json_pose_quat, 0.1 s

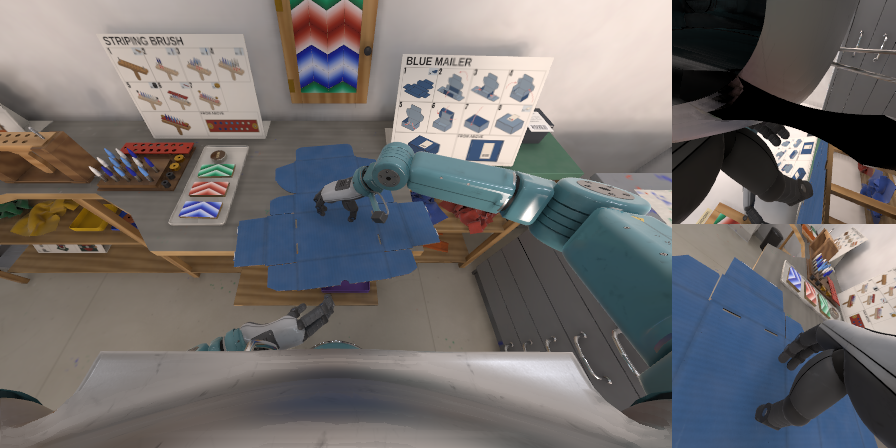R 470 -1 54, 5 1 -100, 30 95 2, 60, tips 15 9 124, 21 84 125, 4 84 125. L 234 45 59, 67 -49 -56, 4 77 -63, 60, tips 15 -9 124, 21 -84 126, 4 -84 125. Base. Head 0 57. Camera 127 0 540, 54 0 -84, 0 -100 0
{"right": {"position": [0.470, -0.001, 0.054], "rotation": [0.024, 0.154, 0.988, 0.007], "gripper": 0.060, "thumb": [0.015, 0.009, 0.124], "index": [0.021, 0.084, 0.125], "middle": [0.004, 0.084, 0.125]}, "left": {"position": [0.234, 0.045, 0.059], "rotation": [0.344, -0.106, 0.876, -0.320], "gripper": 0.060, "thumb": [0.015, -0.009, 0.124], "index": [0.021, -0.084, 0.126], "middle": [0.004, -0.084, 0.125]}, "base": [0.000, 0.000, 0.000], "head": [0.002, 0.999]}

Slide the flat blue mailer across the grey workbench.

{"right": {"position": [0.494, -0.045, 0.077], "rotation": [0.042, 0.203, 0.978, 0.030], "index": [0.021, 0.085, 0.125], "middle": [0.004, 0.085, 0.126]}, "left": {"thumb": [0.015, -0.008, 0.124], "index": [0.021, -0.084, 0.125]}, "head": [0.003, 0.998]}
